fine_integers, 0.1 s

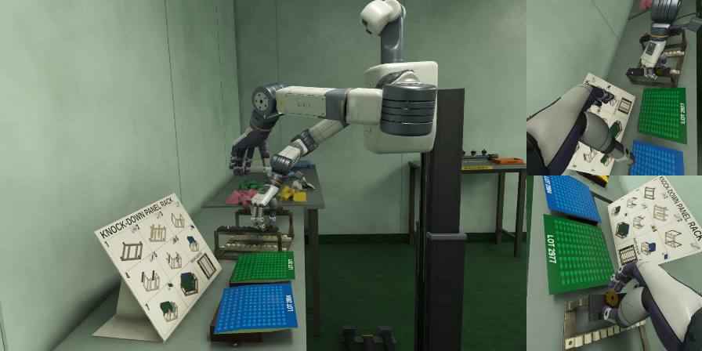R 479 36 951, -1 -1 -100, 63 77 -1, 33, tips 15 23 124, 24 71 126, 6 71 126, -10 40 66, -21 39 59. L 476 294 1174, 0 0 -100, -64 77 0, 96, tips 15 12 123, 21 -106 124, 4 -106 125, -13 -107 122, -28 -104 102. Base. Camera 357 1312 1336, 10 -98 -16, -99 -9 -5
47907,3632,95097,-10537,-29571,194,3330,1494,2255,12405,2419,7090,12557,583,7081,12556,-1006,4001,6597,-2138,3894,5917,47615,29428,117425,10696,-29531,75,9600,1510,1199,12309,2107,-10567,12423,400,-10621,12529,-1252,-10688,12155,-2813,-10439,10221,0,0,0

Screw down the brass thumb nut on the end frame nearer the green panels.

48043,3624,95197,-4828,-30967,127,3338,1507,2264,12407,2416,7017,12558,580,7087,12553,-1011,4049,6535,-2075,3893,5871,47658,29415,117415,10693,-29532,80,9600,1510,1198,12309,2107,-10567,12423,400,-10621,12529,-1252,-10688,12155,-2813,-10439,10221,1,-8,2
